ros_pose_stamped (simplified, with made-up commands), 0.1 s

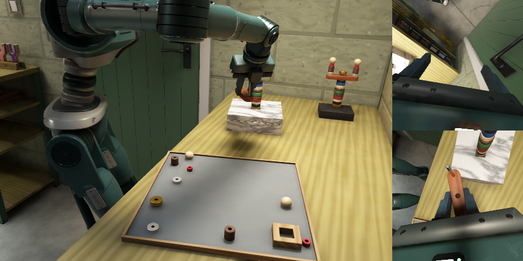R 475 -139 166, -3 50 -87, 100 7 0, 27. L 330 350 305, 0 0 -100, 0 100 0, 110. Base. Camera 220 -1041 436, 11 91 -40, 99 -12 1
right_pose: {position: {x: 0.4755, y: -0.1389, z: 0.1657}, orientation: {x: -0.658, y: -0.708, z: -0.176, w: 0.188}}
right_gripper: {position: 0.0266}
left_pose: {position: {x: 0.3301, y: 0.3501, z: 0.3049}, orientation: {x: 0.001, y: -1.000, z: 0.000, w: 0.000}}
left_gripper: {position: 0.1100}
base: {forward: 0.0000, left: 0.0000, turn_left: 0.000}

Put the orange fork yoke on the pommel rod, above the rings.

right_pose: {position: {x: 0.4972, y: -0.0943, z: 0.1887}, orientation: {x: -0.700, y: -0.666, z: -0.187, w: 0.177}}
right_gripper: {position: 0.0000}
left_pose: {position: {x: 0.3300, y: 0.3501, z: 0.3051}, orientation: {x: 0.001, y: -1.000, z: 0.000, w: 0.000}}
base: {forward: -0.0002, left: -0.0001, turn_left: 0.000}
